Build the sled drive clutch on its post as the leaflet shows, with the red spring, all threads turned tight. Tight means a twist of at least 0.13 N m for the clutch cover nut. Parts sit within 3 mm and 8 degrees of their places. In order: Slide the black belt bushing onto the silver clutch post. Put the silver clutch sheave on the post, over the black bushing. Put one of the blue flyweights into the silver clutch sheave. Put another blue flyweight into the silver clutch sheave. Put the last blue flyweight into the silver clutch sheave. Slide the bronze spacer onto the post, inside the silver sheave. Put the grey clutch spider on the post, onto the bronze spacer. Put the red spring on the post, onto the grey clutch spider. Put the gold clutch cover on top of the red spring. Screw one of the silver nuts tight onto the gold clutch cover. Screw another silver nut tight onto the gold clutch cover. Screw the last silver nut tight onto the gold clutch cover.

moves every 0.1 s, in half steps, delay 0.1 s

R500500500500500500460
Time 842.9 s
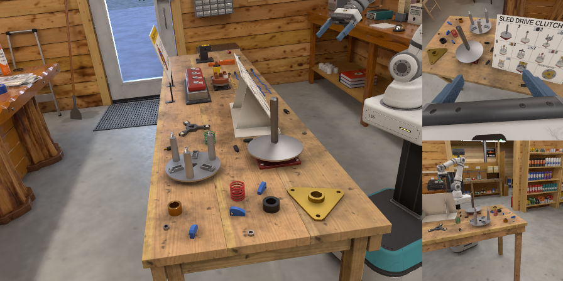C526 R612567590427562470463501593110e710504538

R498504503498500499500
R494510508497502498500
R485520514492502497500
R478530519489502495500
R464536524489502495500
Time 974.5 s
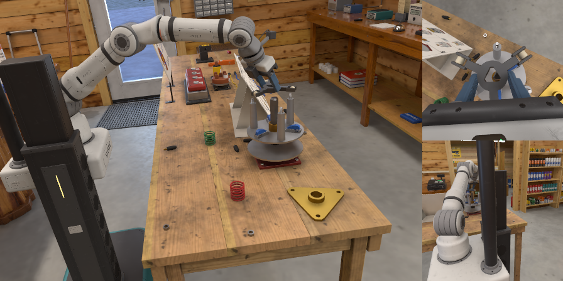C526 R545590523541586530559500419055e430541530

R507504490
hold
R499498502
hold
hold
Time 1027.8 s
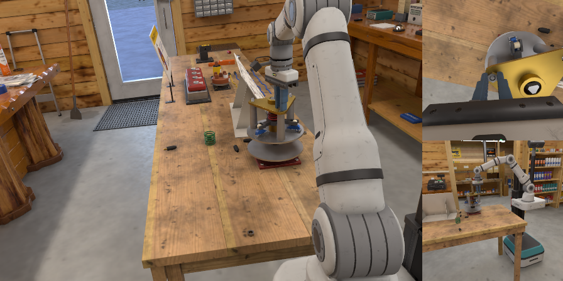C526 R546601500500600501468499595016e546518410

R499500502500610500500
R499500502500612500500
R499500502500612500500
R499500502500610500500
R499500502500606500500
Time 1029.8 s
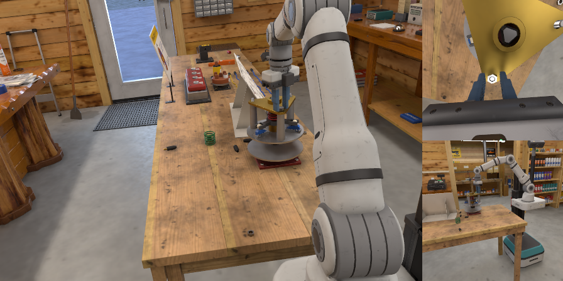C526 R546601501501600501585499552026e546518411

R498500499500390500500
R498498499500388500500
R500498500499388502500
R500500500500390500500
R500502500500390500500
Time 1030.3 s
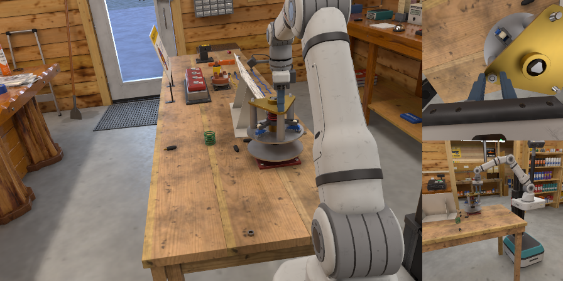C526 R546601501500600501505499600026e546518410

R498500499500388500500
R500500500498388499500
R502500501498388499500
R500498500500388500500
R500498500500390500500
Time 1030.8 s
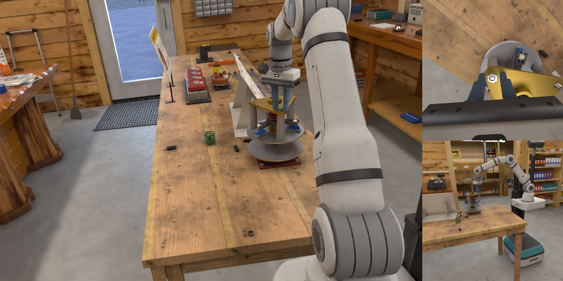C526 R546601501501600501419500558026e546518411

R500500500500390500500
R500500500500388500500
R500500500500388500500
R501500498500388500500
R498500499500388500500
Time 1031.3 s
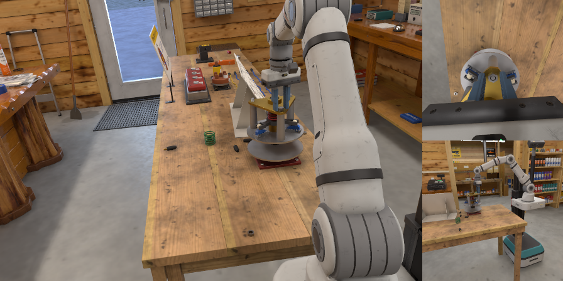C526 R546601500500600501407501464026e546518410

R500500500500390500500
R500498500500390500500
R500500500500388500500
R500500500500388500500
R500500500501388498500
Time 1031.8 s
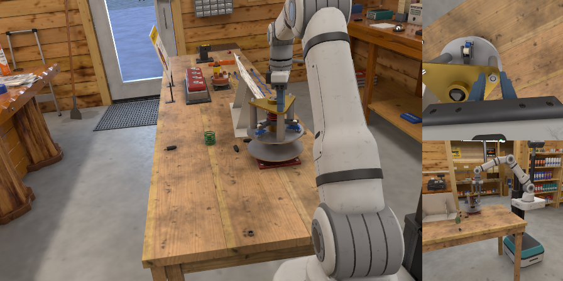C526 R546601500500600501480501402026e546518411

R500500500501388498500
R498500499500392500500
R500500500500410500500
R500500500500432500500
R500498500500460500500
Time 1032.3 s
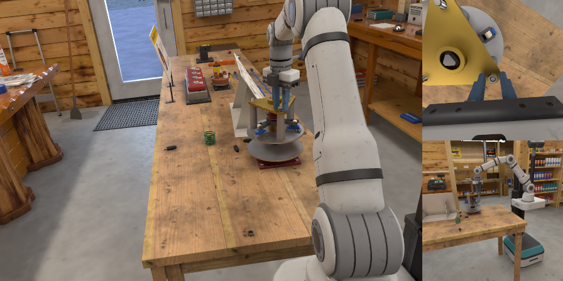C526 R546601500500600501564501423026e546518410

hold
hold
hold
R500500500500500500474
hold
hold
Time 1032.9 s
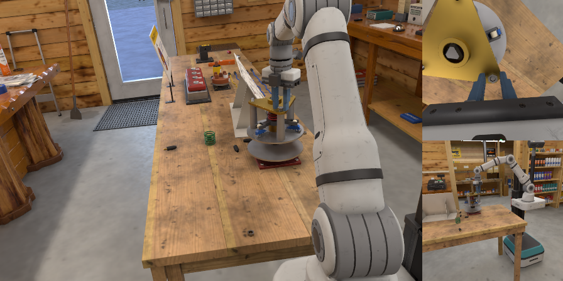C526 R546601500500600501573501432025e546518410

hold
hold
hold
R500500500500516500500
R500500500500540500500
R500500500500568500500
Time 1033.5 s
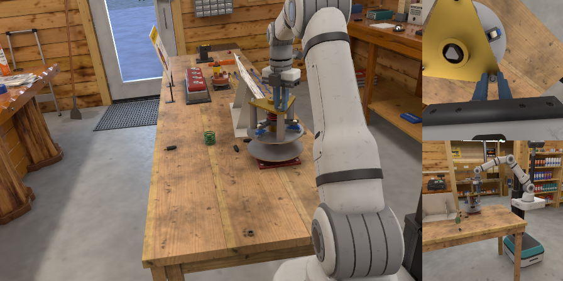C526 R546601500500600501570501429016e546518410

R500500500500592500500
R500500500500606500500
R499500502500610500500
R499500502500612500500
R499500502500612500500
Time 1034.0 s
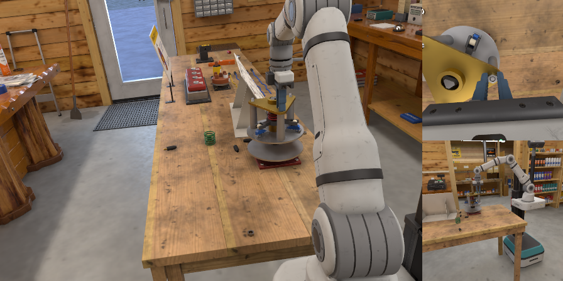C526 R546601500500600501498501400016e546518410

R499500502500612500500
R499500502500610500500
R499500502500610500500
R499500502500612500500
R501500503500612500500
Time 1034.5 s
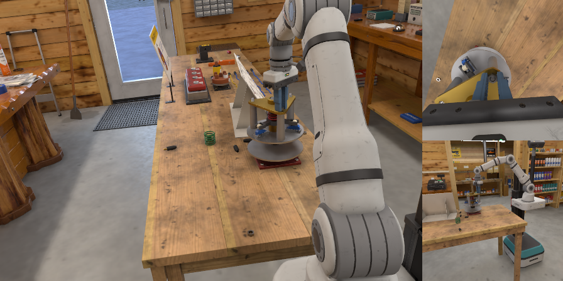C526 R546601500500600501415501447016e546518411

R501500503500612500500
R501500503501612498500
R501500503501612498500
R501500503503610499500
R501500503502610501500
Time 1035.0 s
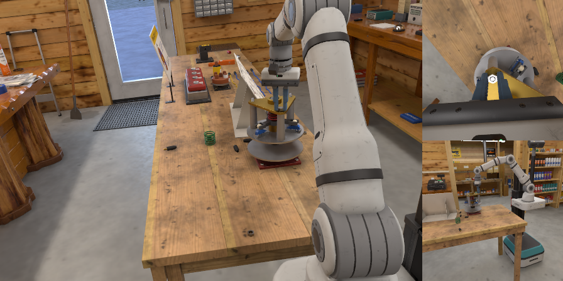C526 R546601500500600500410500543016e546518411

R501500503500612500500
R501500503500612500500
R501500503500612500500
R502500501500612500500
R502500501501612498500
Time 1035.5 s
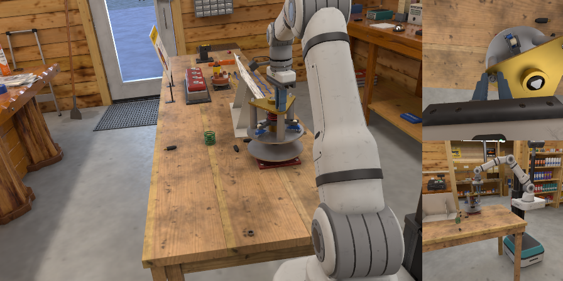C526 R546601500500600501486499599016e546518411

R502500501501610498500
R502500501500610500500
R500500500500612500500
R500500500500602500500
R500500500500582500500
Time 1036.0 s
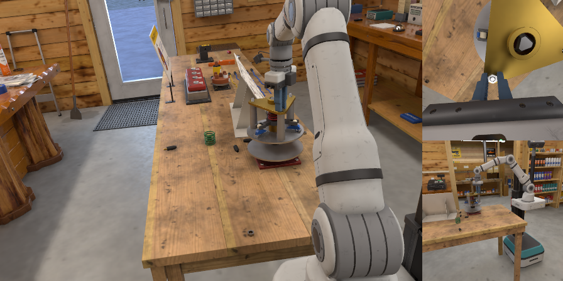C526 R546601500500600501576499565016e546518411

R500500500500554500500
hold
R500500500500506500500
hold
hold
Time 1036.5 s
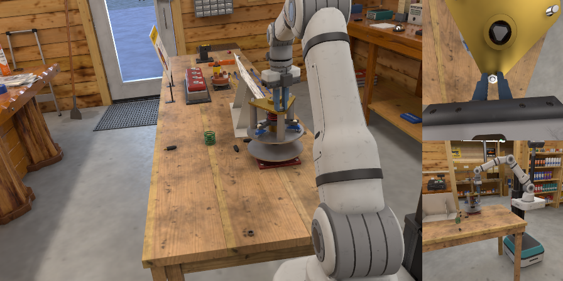C526 R546601501500600501596500529016e546518411

R500500500500500500510
hold
hold
hold
R500500500500486500500
R500500500500460500500
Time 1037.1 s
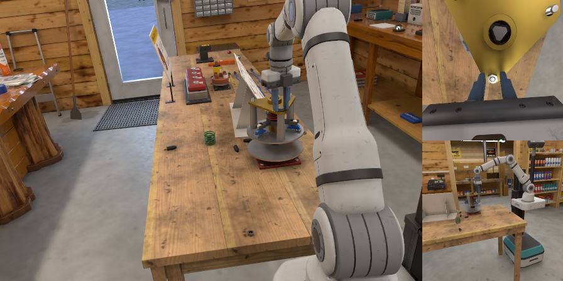C526 R546601501500600501596500529026e546518411

R500500500500432500500
R498500499500408500500
R498498499500394500500
R500498500500388500500
R500500500500388500500
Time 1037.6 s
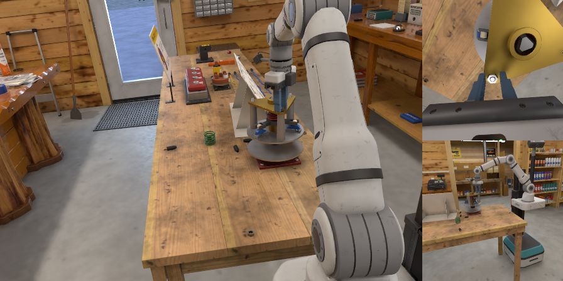C526 R546601500500600501560499580026e546518411

R500500500500390500500
R500500500500390500500
R500498500500388500500
R500500500500388500500
R500500500500388500500
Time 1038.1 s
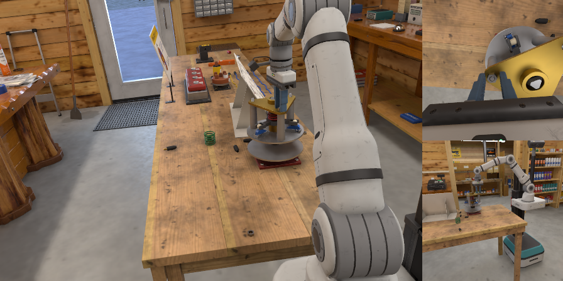C526 R546601500500600501465499594026e546518411

R500500500500388500500
R500498500500388500500
R500498500500390500500
R500500500500390500500
R500500500500388500500
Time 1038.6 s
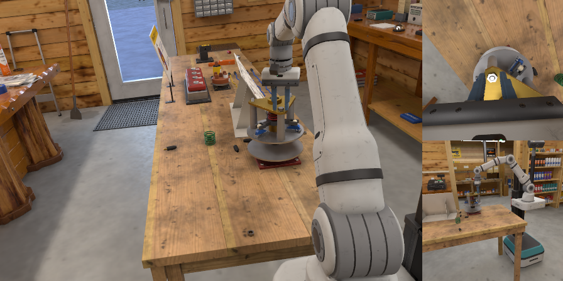C526 R546601501500600501402500522026e546518411

R500500500500388500500
R500498500500388500500
R500500500501390498500
R500500500501390498500
R498500499500388500500
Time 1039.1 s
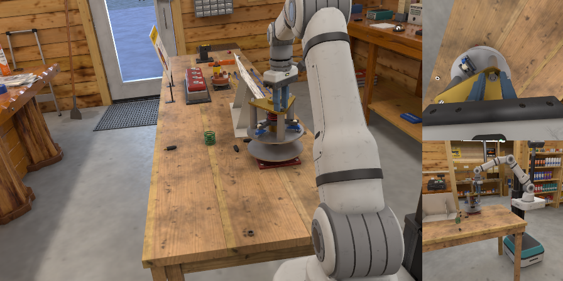C526 R546601501500600501429501430026e546518411

R498498499500388500500
R500500500500388500500
R500500500500388500500
R500500500500390500500
R500498500500400500500
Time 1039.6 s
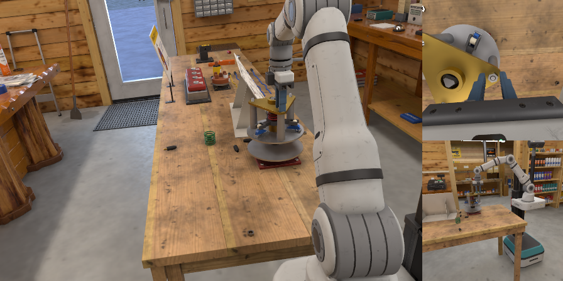C526 R546601500500600501520501402026e546518411

R500498500501418498500
R500500500501446498500
R500500500500474500500
hold
hold
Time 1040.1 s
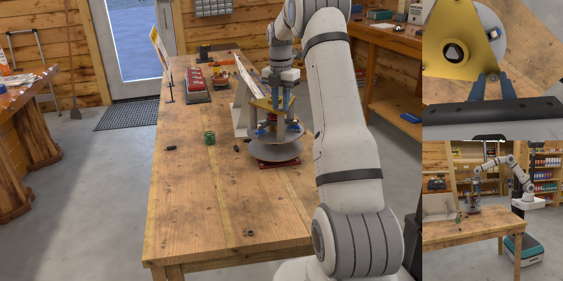C526 R546601500500600501573500432026e546518410

hold
R500500500500502500474
hold
hold
hold
hold
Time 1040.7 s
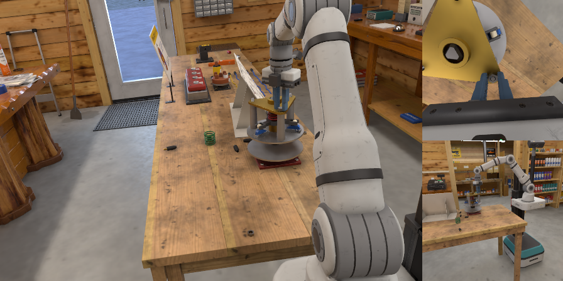C526 R546601500500600501573500431017e546518411

hold
R498500499500514500500
R498500499500538500500
R498500499500568500500
R497500501500592500500
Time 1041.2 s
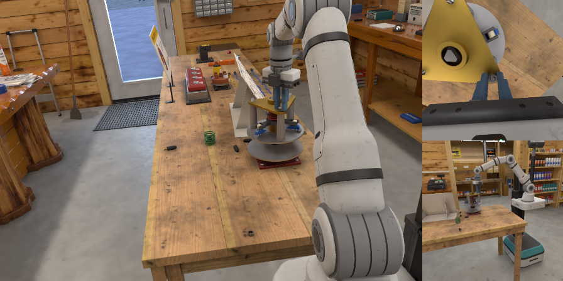C526 R546601500500600501564501423016e546518410

R497500501500606500500
R499500502500610500500
R499500502500612500500
R499500502500612500500
R499500502500612500500
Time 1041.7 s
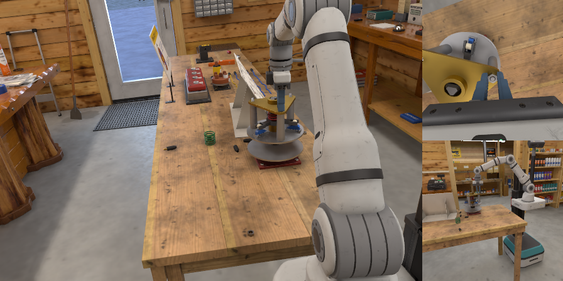C526 R546601500500600501479501402016e546518411

R499500502500612500500
R499500502500612500500
R501500503500612500500
R501500503500612500500
R501500503500612500500
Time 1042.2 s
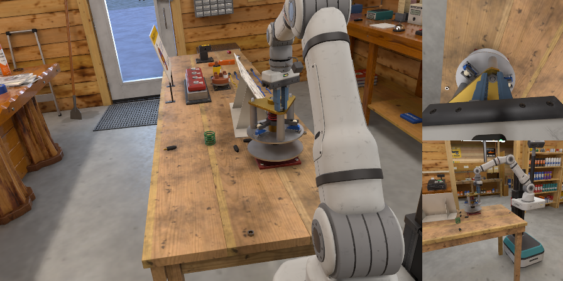C526 R546601500500600500406500465016e546518411

R501500503501610498500
R501500503501610498500
R501500503503612499500
R501500503502612501500
R501500503500612500500
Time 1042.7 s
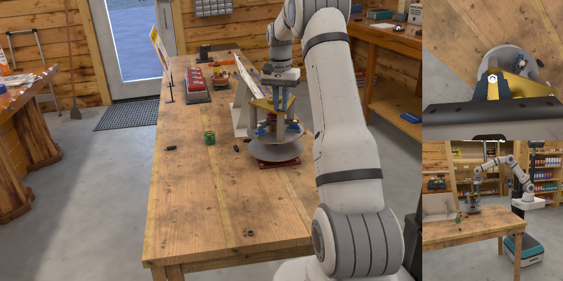C526 R546601500500600501420500559016e546518411

R502500501500612500500
R502500501501612498500
R502500501501612498500
R502500501501612498500
R502500501500612500500
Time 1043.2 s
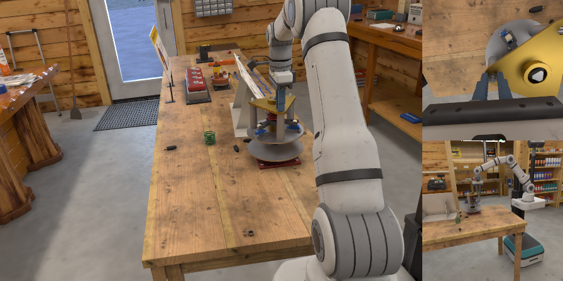C526 R545601500500600501507499600016e546518411

R502500501500612500500
R502500501500612500500
R502500501500600500500
R502500501501582498500
R500500500501554498500
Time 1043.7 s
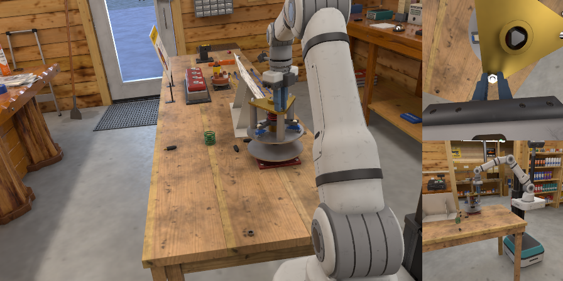C526 R546601500500600501586500551016e546518411

R500500500500524500500
R500500500500506500500
hold
hold
R500500500500500500510
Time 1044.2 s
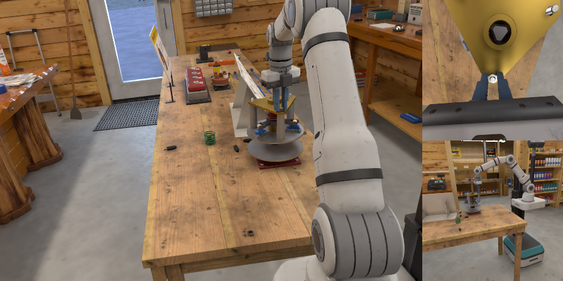C526 R546601500500600501596499528016e546518411

hold
hold
hold
R500500500500486500500
R500500500500460500500
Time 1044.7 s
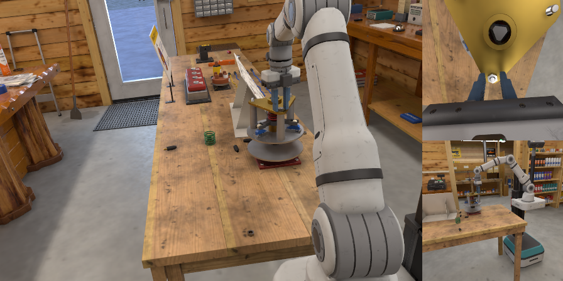C526 R546601500500600501596500529026e546518411

R500500500500432500500
R500498500500408500500
R500498500500394500500
R500500500500388500500
R500500500500388500500
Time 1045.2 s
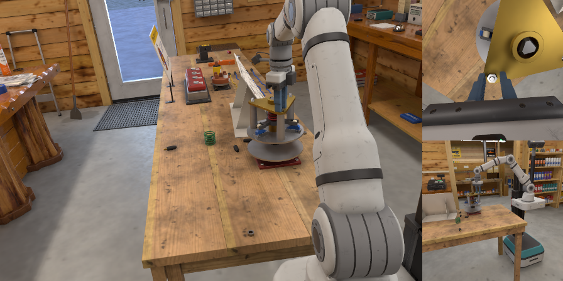C526 R546601501500600501552499585026e546518411

R500500500500388500500
R500500500500390500500
R500500500500390500500
R500500500500388500500
R500500500500388500500
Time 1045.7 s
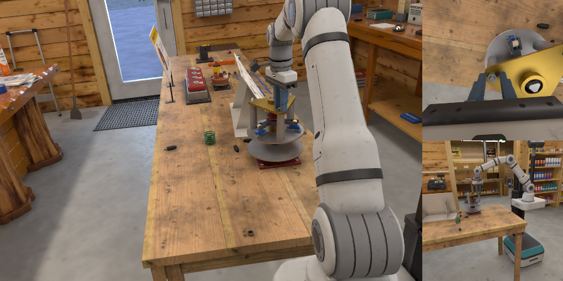C526 R546601501500600501457499590026e546518411

R500500500500388500500
R500498500500388500500
R498498499500390500500
R498500499500390500500
R500500500498388499500
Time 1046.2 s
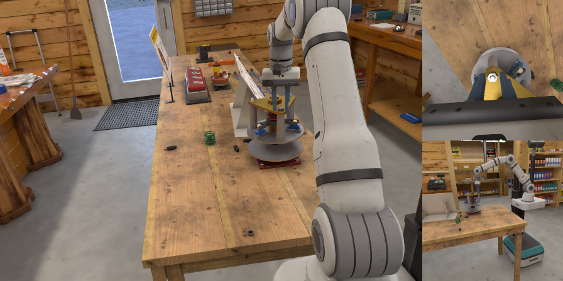C526 R546601500500600501401500513026e546518410

R500500500498388499500
R500500500500388500500
R500500500500388500500
R500500500500390500500
R500500500500390500500
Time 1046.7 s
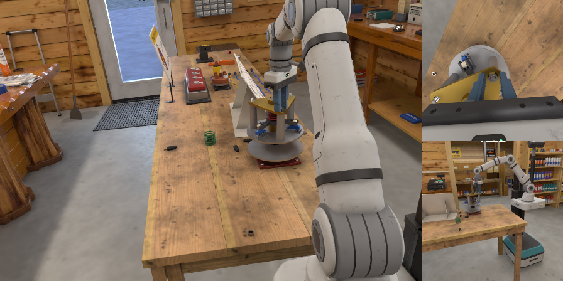C526 R546601501500600501436501423026e546518411

R500500500500388500500
R500498500500388500500
R500500500500388500500
R500500500500388500500
R500500500500400500500
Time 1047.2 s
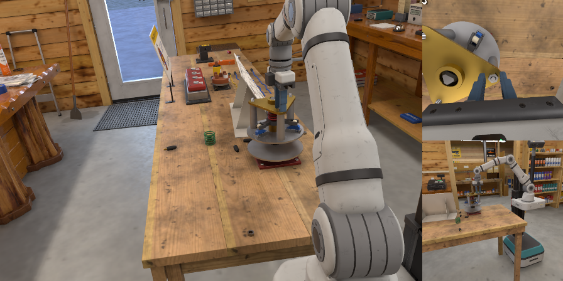C526 R546601501500600501529500404026e546518411

R500500500500420500500
R500500500500446500500
R500498500500474500500
hold
hold
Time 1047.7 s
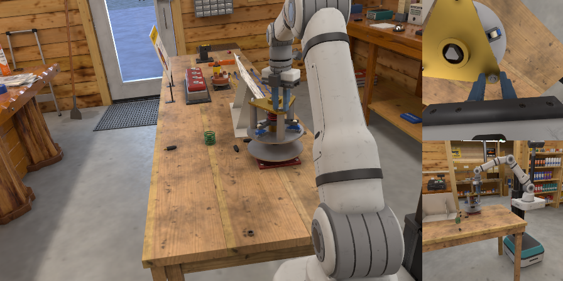C526 R546601501501600501573500432026e546518411

R498500499502502501474
hold
R501500498500500500500
hold
hold
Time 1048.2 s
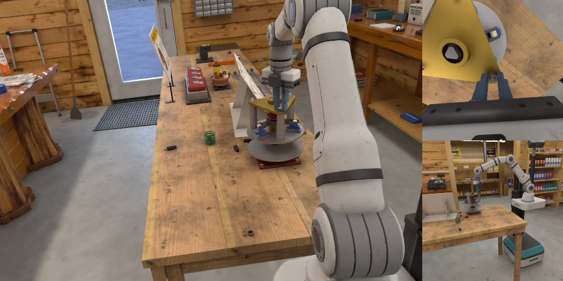C526 R546601500500600501573501431017e546518410

hold
R500500500500504500500
R500500500500528500500
R500500500500554500500
R500500500500582500500
R500500500500602500500
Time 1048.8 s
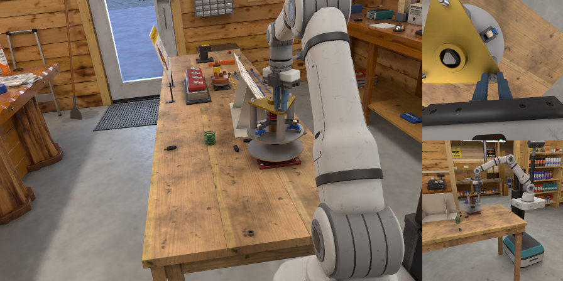C526 R546601500500600501558501419016e546518410

R500500500500612500500
R500500500500614500500
R500500500500614500500
R499500502500614500500
R499500502500614500500
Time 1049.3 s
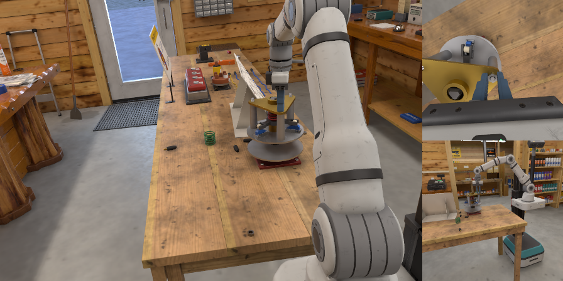C526 R546601500500600501466501406016e546518410

R499500502500614500500
R499500502500614500500
R501500503500612500500
R501500503500612500500
R501500503500614500500
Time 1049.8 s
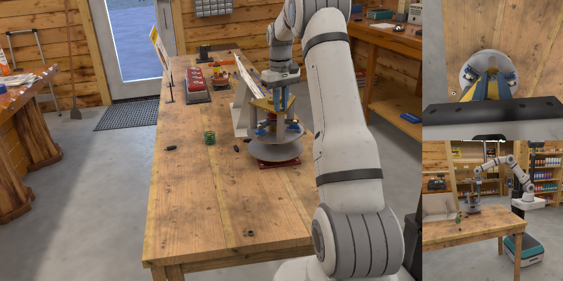C526 R546601500500600501402500479016e546518411

R501500503501614498500
R501500503501614498500
R501500503503614499500
R502500501502614501500
R502500501502614501500
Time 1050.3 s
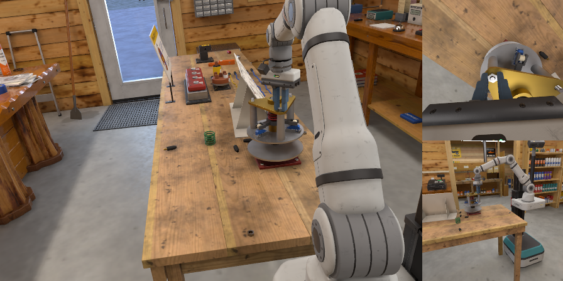C526 R546601500501600501430500572016e546518411

R502500501500610500500
R502500501500588500500
R500500500500564500500
R500500500500548500500
R500500500500540500500
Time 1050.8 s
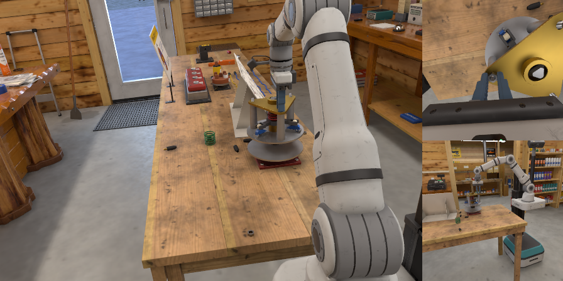C526 R546601500500600501507499600016e546518411

R500500500500534500500
R500500500500532500500
R500500500500528500500
R500500500500524500500
R500500500500520500500
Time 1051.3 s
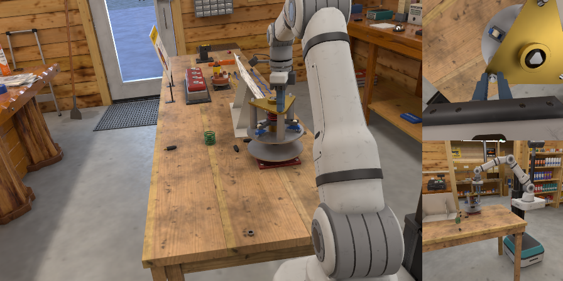C526 R546601500500600501538499593016e546518411

R500500500500516500500
R500500500500514500500
R500500500500512500500
R500500500500508500500
hold
